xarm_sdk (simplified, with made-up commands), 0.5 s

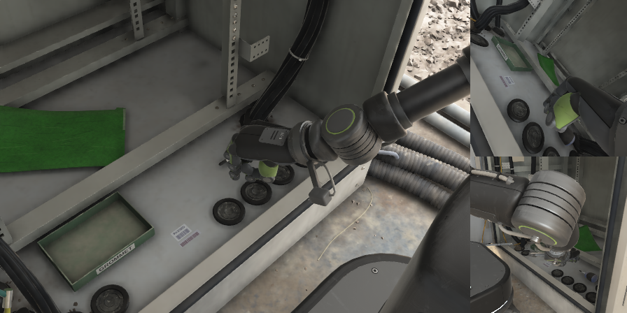R 450 -157 168, 26 11 -96, 88 38 28, 0, tips 23 46 76, 21 54 110, 6 50 71, -12 46 64, -27 44 58. Camera 88 234 807, 46 -48 -74, -69 -72 4
arm.set_servo_cartesian([450.0, -157.2, 168.2, 163.5, 0.1, 113.5])
arm.set_gripper_position(0)
arm.move_thumb(22.6, 46.1, 75.8)
arm.move_index(20.6, 53.7, 110.1)
arm.move_middle(6.1, 50.1, 70.5)
arm.move_ring(-12.3, 46.3, 63.5)
arm.move_little(-26.9, 43.6, 58.3)

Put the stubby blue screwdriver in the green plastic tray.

arm.set_servo_cartesian([478.3, -220.9, 185.8, 165.4, 0.9, 92.4])
arm.move_thumb(23.0, 47.0, 76.6)
arm.move_index(20.5, 53.4, 110.3)
arm.move_middle(6.1, 50.1, 70.4)
arm.move_ring(-12.3, 46.3, 63.4)
arm.move_little(-27.1, 43.3, 58.4)
